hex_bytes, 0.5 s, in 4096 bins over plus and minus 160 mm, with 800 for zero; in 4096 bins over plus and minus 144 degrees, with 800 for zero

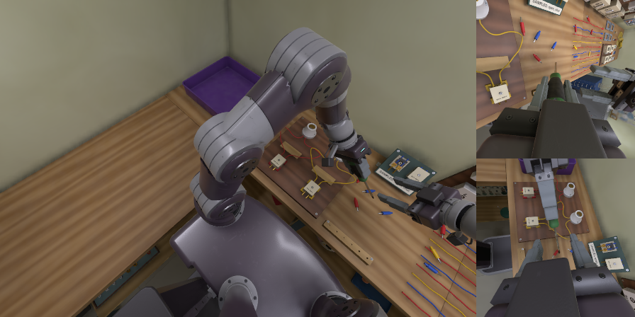R 431 524 185, -30 70 65, 72 -28 64, 56. L 376 552 257, 59 70 -40, 35 -67 -66, 30. Base. Camera 749, 0 88 48, 100 0 0

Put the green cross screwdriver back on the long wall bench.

8C57F295F7FB8007FC66C8027FA7FF7FB8047FBC7C800800800
